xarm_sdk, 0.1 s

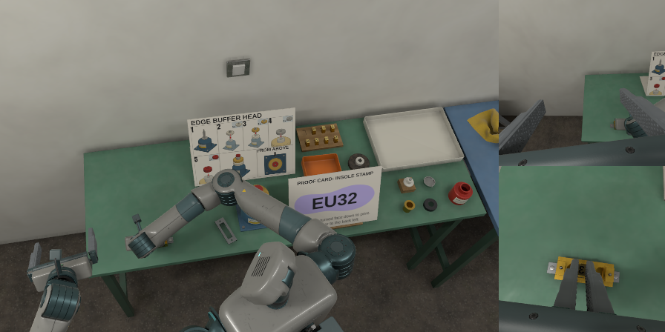R 577 173 69, 43 -18 -88, -38 -92 0, 13. L 466 404 576, 79 -21 -58, -25 -97 2, 128. Base. Camera -194 318 1878, 40 -30 -87, -54 -84 4
right.set_servo_cartesian([576.9, 172.9, 68.5, 179.8, -28.0, -22.2])
right.set_gripper_position(84)
left.set_servo_cartesian([465.5, 403.9, 575.8, 178.4, -54.8, -13.1])
left.set_gripper_position(850)
base.move(0.0, 0.0, 0.0)

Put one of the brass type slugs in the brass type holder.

right.set_servo_cartesian([576.7, 171.9, 65.3, 179.8, -28.0, -22.2])
right.set_gripper_position(54)
left.set_servo_cartesian([465.4, 404.0, 575.7, 178.6, -54.8, -13.2])
